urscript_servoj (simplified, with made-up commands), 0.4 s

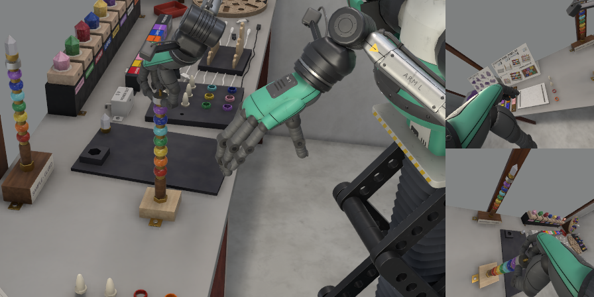R joints 120 21 -120 93 85 -93 129, 523 -127 1055, 1 0 -100, 46 -89 0, 11, tips 17 29 106, 20 64 108, 7 45 62, -10 43 56, -22 42 50. L joints 88 74 -58 127 76 -89 49, 433 250 1174, 0 0 -100, -100 0 0, 96, tips 15 12 123, 21 -106 124, 4 -106 125, -13 -107 122, -28 -104 102. Torso joints 312. Base. Camera 712 1075 1751, -21 -81 -55, -97 23 4
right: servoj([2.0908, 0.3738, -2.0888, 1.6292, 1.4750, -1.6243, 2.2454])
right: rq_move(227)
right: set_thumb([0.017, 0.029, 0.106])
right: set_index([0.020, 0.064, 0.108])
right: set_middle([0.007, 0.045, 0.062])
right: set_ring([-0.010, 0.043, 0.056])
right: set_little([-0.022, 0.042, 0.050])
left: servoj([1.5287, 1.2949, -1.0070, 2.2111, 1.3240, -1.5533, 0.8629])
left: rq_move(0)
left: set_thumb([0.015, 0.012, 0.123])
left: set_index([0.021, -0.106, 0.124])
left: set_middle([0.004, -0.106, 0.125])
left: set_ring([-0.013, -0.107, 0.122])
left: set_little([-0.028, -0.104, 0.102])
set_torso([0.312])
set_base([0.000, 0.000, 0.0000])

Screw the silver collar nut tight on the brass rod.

right: servoj([2.0710, 0.3392, -2.0763, 1.5676, 1.5231, -1.6847, 2.3204])
right: rq_move(255)
right: set_thumb([0.023, 0.050, 0.095])
right: set_index([0.022, 0.043, 0.094])
right: set_ring([-0.011, 0.042, 0.057])
right: set_little([-0.021, 0.042, 0.051])
left: servoj([1.5288, 1.2970, -1.0064, 2.2141, 1.3250, -1.5534, 0.8640])
set_base([0.000, 0.000, 0.0001])
